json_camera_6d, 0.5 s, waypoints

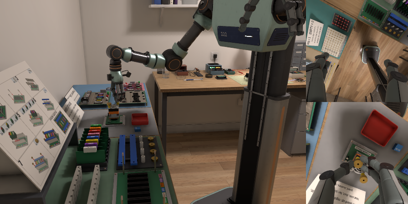R -184 -18 1295, 1 95 33, 59 26 -76, 12, tips 0 -15 145, 12 14 147, -12 15 146. L 271 -178 600, 1 94 33, -48 -29 83, 126, tips 0 75 145, 12 -74 147, -12 -74 147. Base. Camera 526, 0 -94 -33
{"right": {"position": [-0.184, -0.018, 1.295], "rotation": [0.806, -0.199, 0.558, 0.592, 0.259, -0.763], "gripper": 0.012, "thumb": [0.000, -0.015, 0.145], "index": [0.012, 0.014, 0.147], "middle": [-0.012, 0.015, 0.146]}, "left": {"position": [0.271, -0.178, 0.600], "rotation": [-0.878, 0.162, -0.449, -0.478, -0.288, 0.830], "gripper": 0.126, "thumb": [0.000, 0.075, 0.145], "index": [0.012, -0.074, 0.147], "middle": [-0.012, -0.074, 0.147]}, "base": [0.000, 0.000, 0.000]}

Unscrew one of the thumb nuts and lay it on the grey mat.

{"right": {"position": [-0.184, -0.026, 1.272], "rotation": [0.944, -0.114, 0.308, 0.329, 0.305, -0.894], "gripper": 0.000, "thumb": [0.000, -0.005, 0.141], "index": [0.012, 0.006, 0.144], "middle": [-0.012, 0.008, 0.144]}, "left": {"position": [0.272, -0.178, 0.601], "rotation": [-0.878, 0.163, -0.449, -0.478, -0.288, 0.830], "gripper": 0.126, "thumb": [0.000, 0.075, 0.145], "index": [0.012, -0.074, 0.147], "middle": [-0.012, -0.074, 0.147]}, "base": [-0.001, -0.001, 0.000]}
